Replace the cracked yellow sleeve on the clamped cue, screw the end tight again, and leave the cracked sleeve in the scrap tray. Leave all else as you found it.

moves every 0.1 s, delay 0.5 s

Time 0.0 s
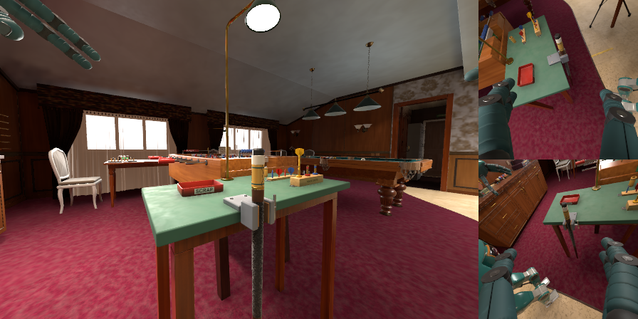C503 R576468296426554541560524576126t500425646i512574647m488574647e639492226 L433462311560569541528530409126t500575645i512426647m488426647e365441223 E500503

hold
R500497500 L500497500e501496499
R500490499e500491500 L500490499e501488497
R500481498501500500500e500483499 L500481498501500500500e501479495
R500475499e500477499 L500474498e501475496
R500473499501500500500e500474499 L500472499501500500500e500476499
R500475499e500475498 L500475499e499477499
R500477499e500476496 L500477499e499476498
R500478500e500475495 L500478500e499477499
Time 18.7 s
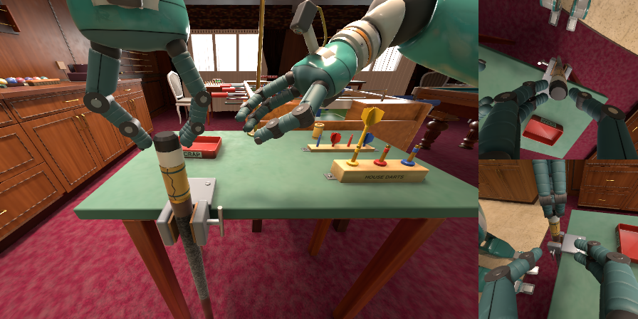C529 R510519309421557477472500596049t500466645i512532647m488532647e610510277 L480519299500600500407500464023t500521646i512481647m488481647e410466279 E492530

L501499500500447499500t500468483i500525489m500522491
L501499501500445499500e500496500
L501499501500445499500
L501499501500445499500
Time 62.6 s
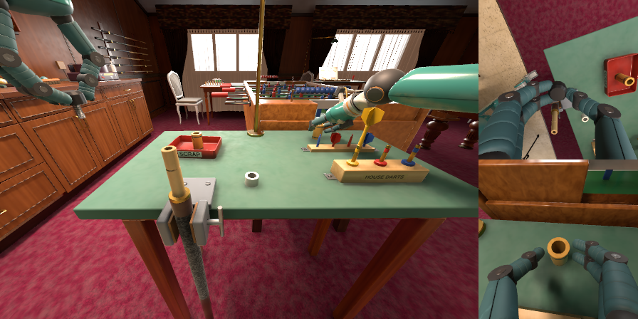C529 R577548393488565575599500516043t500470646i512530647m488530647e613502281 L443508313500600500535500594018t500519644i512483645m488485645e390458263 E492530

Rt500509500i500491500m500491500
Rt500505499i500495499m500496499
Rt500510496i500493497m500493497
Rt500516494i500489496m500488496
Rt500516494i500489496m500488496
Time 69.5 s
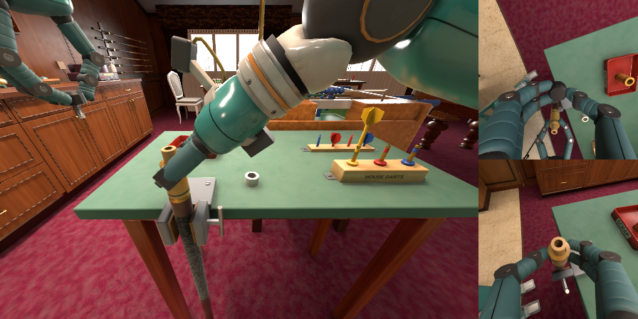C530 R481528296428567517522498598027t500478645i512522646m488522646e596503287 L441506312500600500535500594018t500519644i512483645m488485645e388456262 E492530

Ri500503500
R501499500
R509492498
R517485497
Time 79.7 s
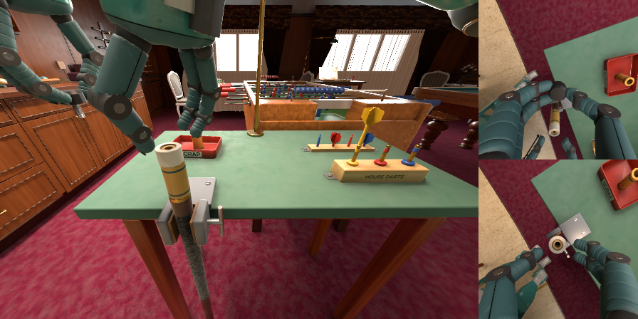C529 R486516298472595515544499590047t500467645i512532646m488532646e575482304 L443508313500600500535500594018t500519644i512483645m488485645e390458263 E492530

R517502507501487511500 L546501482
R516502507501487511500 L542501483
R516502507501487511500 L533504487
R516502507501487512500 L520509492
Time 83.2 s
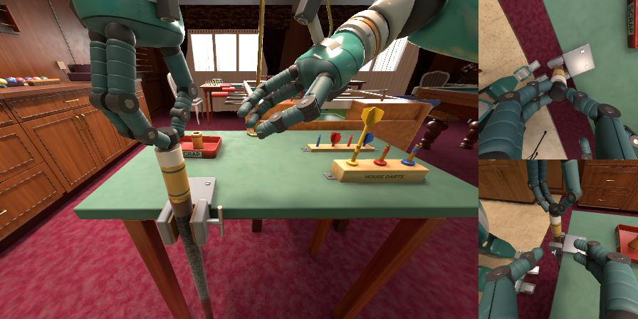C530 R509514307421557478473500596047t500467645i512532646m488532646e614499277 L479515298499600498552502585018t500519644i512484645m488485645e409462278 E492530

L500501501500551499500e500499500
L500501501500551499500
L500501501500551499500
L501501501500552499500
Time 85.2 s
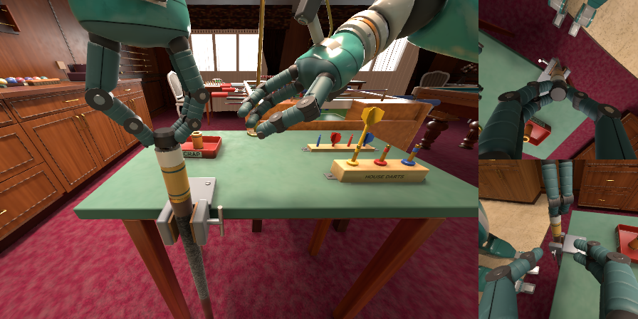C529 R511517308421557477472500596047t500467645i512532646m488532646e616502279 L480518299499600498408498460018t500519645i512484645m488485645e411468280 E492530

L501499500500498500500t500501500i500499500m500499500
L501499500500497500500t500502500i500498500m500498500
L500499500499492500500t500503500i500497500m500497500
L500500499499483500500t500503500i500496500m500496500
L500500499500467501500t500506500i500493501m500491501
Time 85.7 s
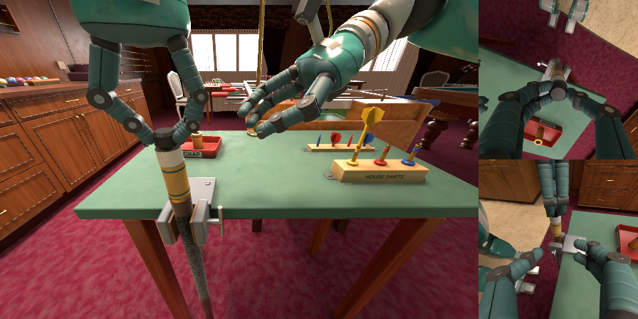C529 R511517308421557477472500596047t500467645i512532646m488532646e616502279 L480518299500600498407499464018t500519645i512484645m488485645e411468280 E492530

L500500500500453501500i500493501e499495500
L500500500500447501500t500503500
L500500500500445501500i500497501m500497501
L500500500500445501500
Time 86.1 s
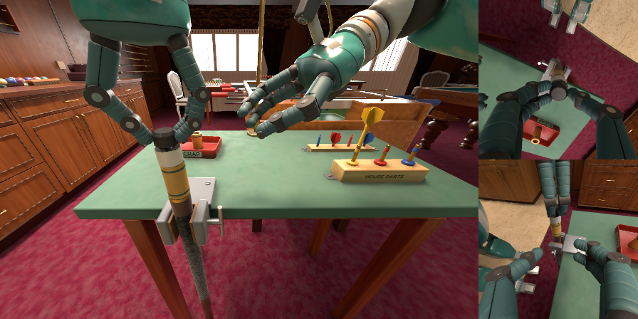C529 R511517308421557477472500596047t500467645i512532646m488532646e616502279 L481517299500600497411498455024t500523645i512481645m488482645e411468280 E492530

L500500501500446501500
L500500501501446501500i500499500m500499500
L500500500501446501500
L500500499500446501500
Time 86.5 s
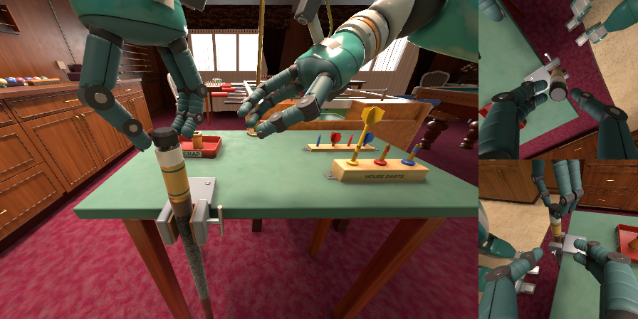C530 R509514307421557478473500596047t500467645i512532646m488532646e614499277 L479514298499600497461497408037t500528645i512475646m488475646e409463279 E492530

L500500500500445501500
L500500500500445501500
L500501500500446501500
L500501500500446501500e500495499
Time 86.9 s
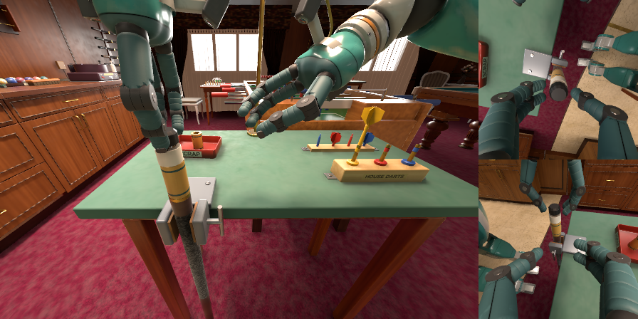C529 R511517308421557477472500596047t500467645i512532646m488532646e616502279 L481517299500600498541498409038t500528645i512473647m488473647e411466280 E492530

L500500500500445501500
L500499500500445501500
L500501500500446501500
L500500500500446501500
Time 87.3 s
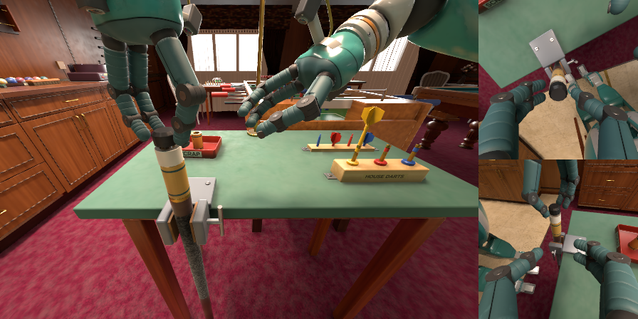C529 R511517308421557477472500596047t500467645i512532646m488532646e616502279 L481517299499600498598500478038t500528645i512473646m488473647e411465280 E492530

L500500500500446501500
L500500500500446501500
L500500500500445501500
L500500500500445501500
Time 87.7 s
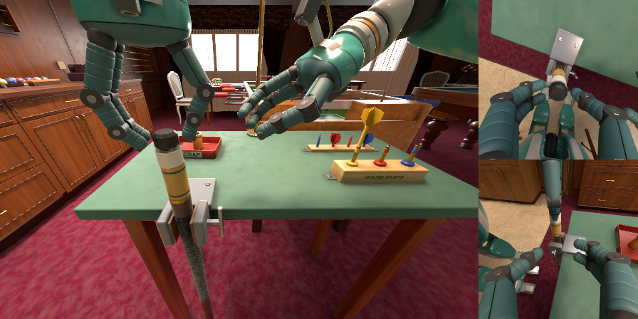C529 R511517308421557477472500596047t500467645i512532646m488532646e616502279 L481518299499600497582502557038t500528645i512473646m488473647e411464280 E492530

L500500500500446501500e500494500
L500500500500446501500
L500500500500446501500
L500500500500445501500
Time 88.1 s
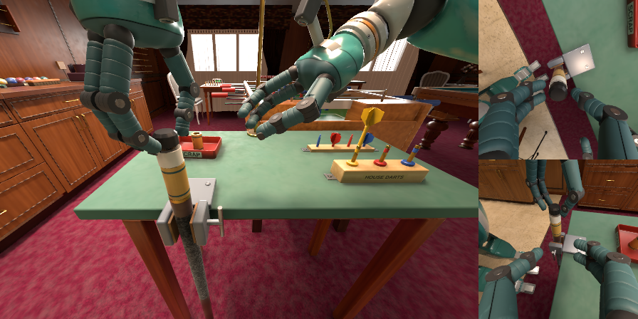C529 R511517308421557477472500596047t500467645i512532646m488532646e616502279 L481518299500600497524503597038t500528645i512473646m488473647e411464279 E492530

L500500500500445501500
L500500500500446501500
L500500500500450501500
L500500500500468501500
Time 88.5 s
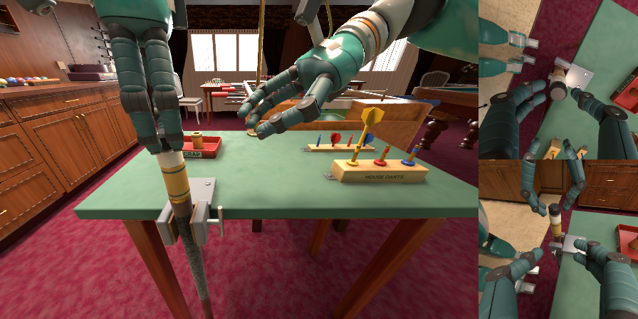C529 R511517308421557477472500596047t500467645i512532646m488532646e616502279 L481518299500600497445502584038t500528645i512473646m488473647e411462279 E492530

hold
L500500500500498500500
hold
hold
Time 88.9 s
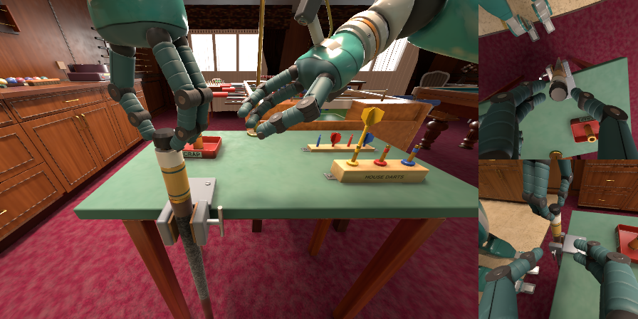C529 R511517308421557477472500596047t500467645i512532646m488532646e616502279 L481518299500600497400500509038t500528645i512473646m488473647e411461279 E492530

L500500500500501500500t500496500i500504500m500504500
Lt500489500i500512500m500512500
L500500500500502500500t500489500m500512500
L500500500500504500500i500508500m500508500
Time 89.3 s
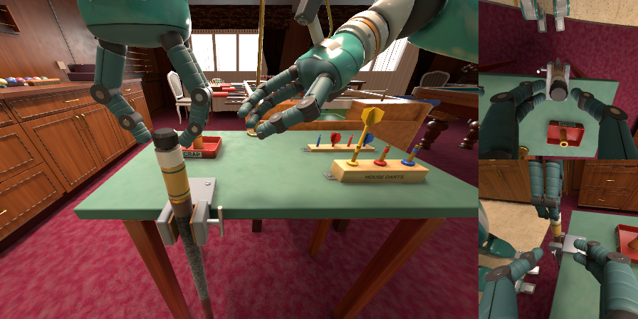C529 R511517308421557477472500596047t500467645i512532646m488532646e616502279 L481518299500600497400500498038t500528645i512473646m488473647e411461279 E492530

L500500500500512500500t500494497i500503498m500503498
L500500500500523500500t500482491i500511494m500511494
L501500500500537499500t500471484i500521490m500521490
L501499500500548498500t500470484i500522490m500522490
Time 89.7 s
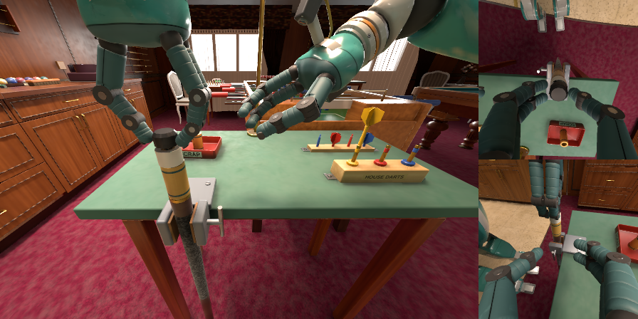C529 R511517308421557477472500596047t500467645i512532646m488532646e616502279 L481518299499600497400499500024t500521646i512481647m488481647e411461279 E492530

L501499500500553499500t500469483i500523490m500524489
L501498500500554499500
L501498499500554499500t500470484
R500500500 L501498499500554499500e500498500
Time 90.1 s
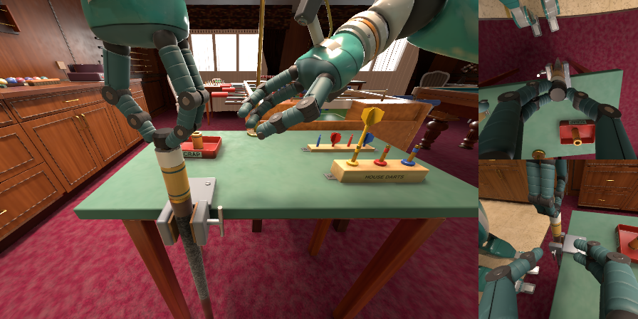C529 R511517308421557477472500596047t500467645i512532646m488532646e616502279 L480518299499600497406500534019t500519644i512483645m488483645e411462279 E492530

L501498499500554499500
L501498499500554499500
L500498499499554499500
L500498499499554499500
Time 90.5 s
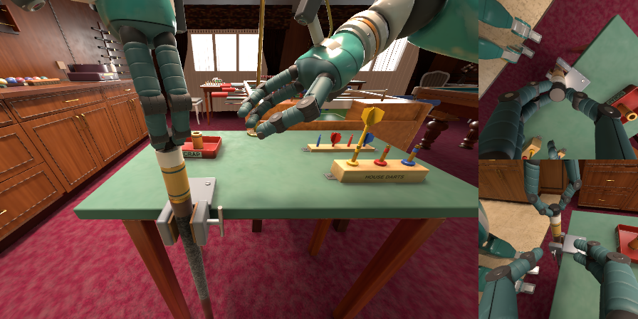C529 R511517308421557477472500596047t500467645i512532646m488532646e616502279 L480518299499600498459502591018t500518644i512483645m488483645e410463279 E492530

L500498499500554499500
L500498499500554499500
L499498499500554499500
L499498500500554499500
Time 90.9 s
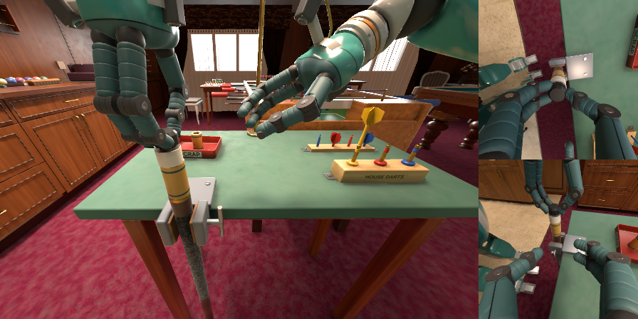C530 R511517308421557477472500596047t500467645i512532646m488532646e616502279 L481518299499600497538503592018t500518644i512484645m488483645e411463279 E492530

L499498500500554499500
L499498500500553499500
L499498500500554499500
L499498500500554499500
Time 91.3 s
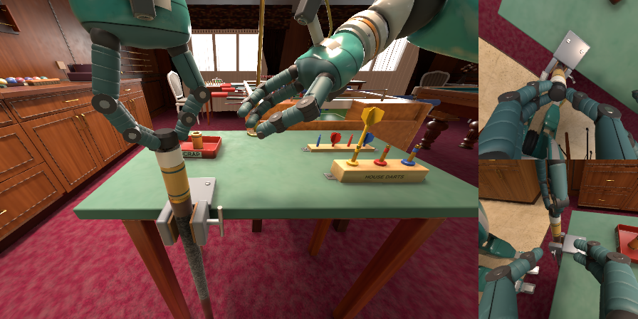C530 R509514307421557478473500596047t500467645i512532646m488532646e614499277 L479515298499600498594501535018t500518644i512484645m488483645e409462278 E492530

L499498501500554499500
L499498501500554499500
L499498501500553499500
L500498501500553499500
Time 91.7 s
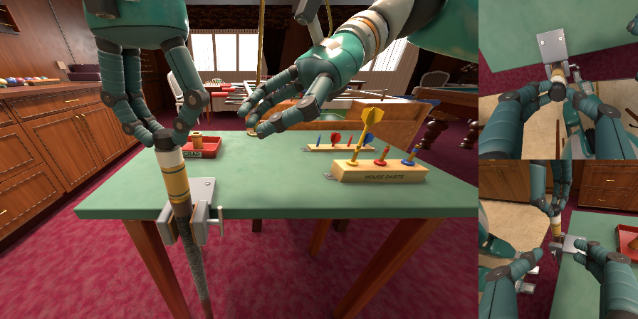C530 R509514307421557478473500596047t500467645i512532646m488532646e613499277 L479515298500600498585499447018t500518644i512484645m488483645e409463278 E492530

L500498501499554499500
L500498501499554499500
L500498501500554499500
L500497501500554499500
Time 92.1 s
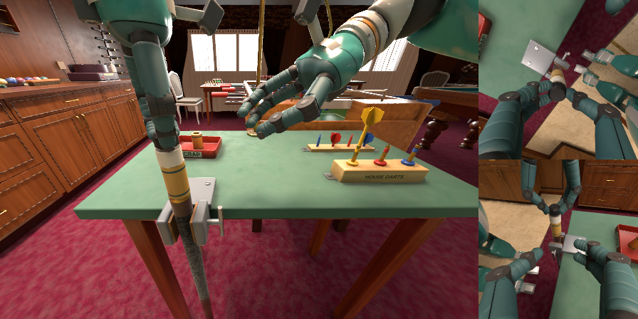C530 R509514307421557478473500596047t500467645i512532646m488532646e614499277 L479515298500600498520498402018t500518644i512484645m488484645e409464278 E492530

L501497501500554499500e501496501
L501497501500550499500
L501497501500531499500
L501497501500511500500
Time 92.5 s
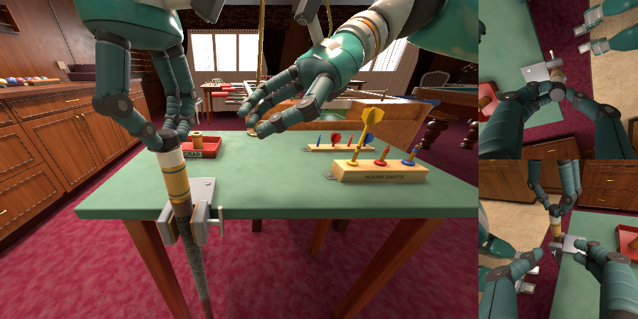C529 R511517308421557477472500596047t500467645i512532646m488532646e616502279 L480518299500600497451498413018t500518644i512484645m488484645e411468280 E492530

hold
hold
L501498501500499500500t500476489i500517493m500518493
L501499501500498500500t500492497i500506498m500506498
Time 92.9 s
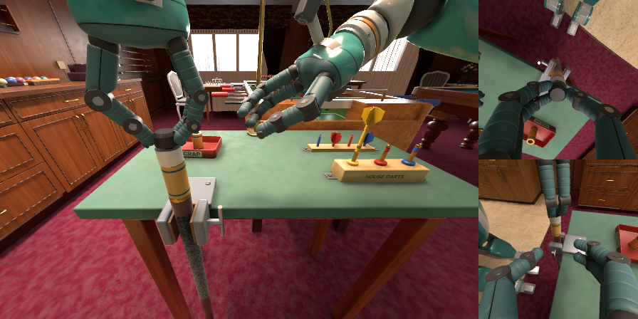C529 R511517308421557477472500596047t500467645i512532646m488532646e616502279 L480518299500600497407499462018t500518644i512484645m488484645e411467280 E492530

Lt500501500i500499500m500499500
L501499501500497500500t500502500i500498500m500498500
L501499500500491500500t500502500i500497500m500497500
L500500500500482500500t500503500i500496500m500496500
L500500500500467501500t500506500i500493501m500493501
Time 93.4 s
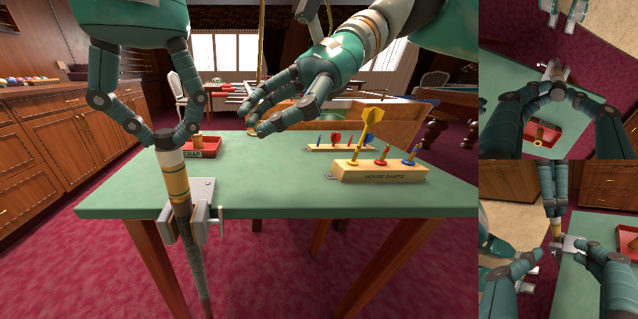C529 R511517308421557477472500596047t500467645i512532646m488532646e616502279 L480518299500600497407499463019t500520645i512483645m488483646e411467280 E492530

L500500500500453501500t500507500i500493501m500493501
L500500500500447501500t500504501
L500500500500446501500
L500500500500445501500i500498500
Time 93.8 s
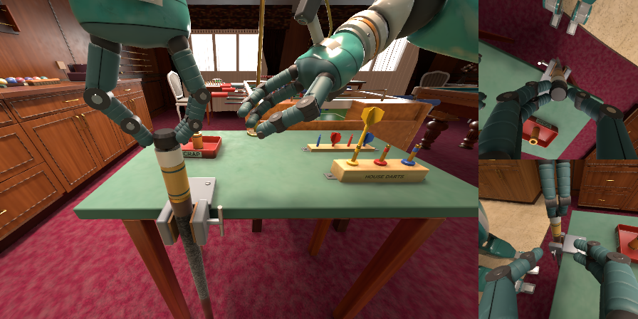C529 R511517308421557477472500596047t500467645i512532646m488532646e616502279 L481518299500600498413499450025t500523645i512481645m488481646e411467280 E492530

L500500499500445501500t500499500m500499500
L500500499500446501500
L500500500500446501500e500495500
L500500500500445501500
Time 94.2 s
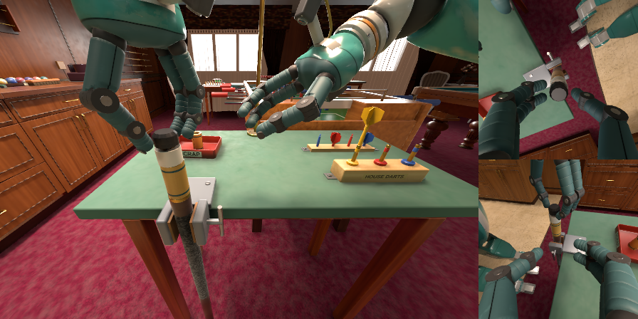C530 R509514307421557478473500596047t500467645i512532646m488532646e614499277 L478515298500600497471497404037t500529646i512474646m488474647e409464279 E492530

L500499500500445501500
L500500500500446501500
L500500501500446501500
L500500500500445501500
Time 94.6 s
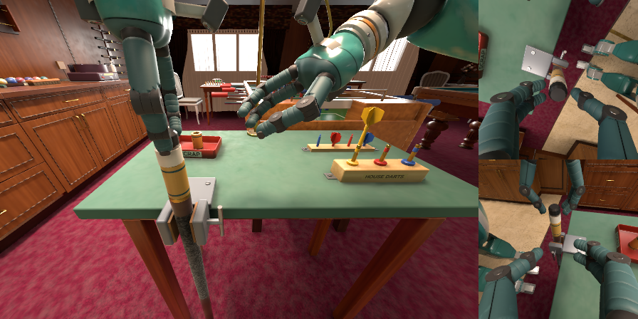C529 R511517308421557477472500596047t500467645i512532646m488532646e616502279 L481518299500600497559498420038t500528646i512473646m488473647e411466280 E492530

L500499500500445502500
L500500500500446502500
L500500500500446501500
L500500500501446501500
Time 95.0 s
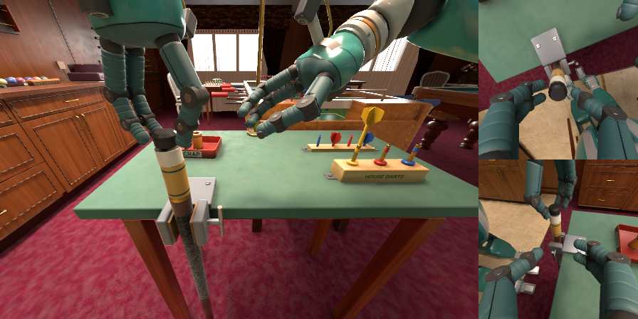C529 R511517308421557477472500596047t500467645i512532646m488532646e616502279 L481518299500600497598500479038t500528646i512473646m488473647e411466280 E492530

L500500500500445501500e499495499
L500500500500445501500
L500500500500446501500
L500500500500446501500
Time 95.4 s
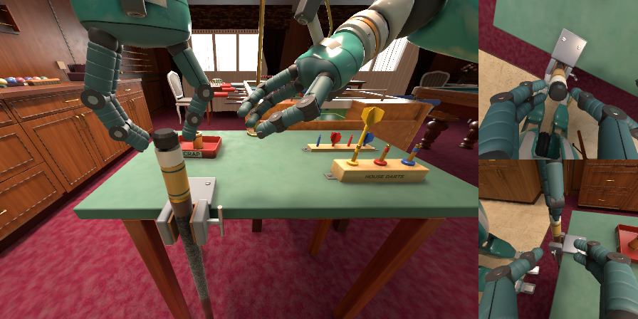C529 R511517308421557477472500596047t500467645i512532646m488532646e616502279 L481518299500600497576502565038t500528646i512473646m488473647e411465280 E492530

L500499500500446501500
L500500500500445501500
L500500500500445501500
L500500500500446501500
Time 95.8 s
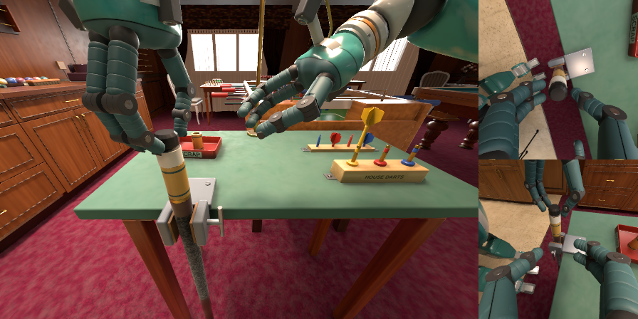C529 R511517308421557477472500596047t500467645i512532646m488532646e616502279 L481518299500600497513503599038t500528646i512473646m488473647e411464279 E492530

L500500500500446501500
L500500500500446501500e500494500
L500500500500449501500
L500500500500468501500
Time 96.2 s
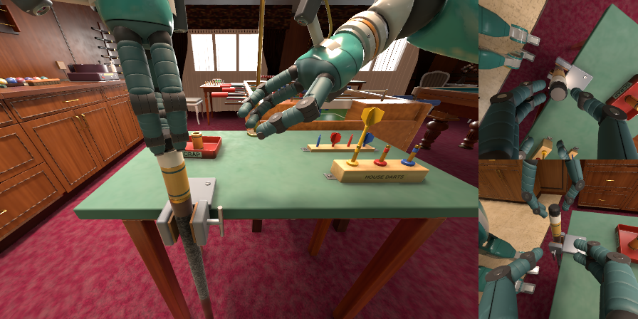C529 R511517308421557477472500596047t500467645i512532646m488532646e616502279 L481518299500600497436502577038t500528646i512473646m488473647e411463279 E492530

L500500500500489500500
hold
L499500500500500500500
Lt500495500i500504500m500504500
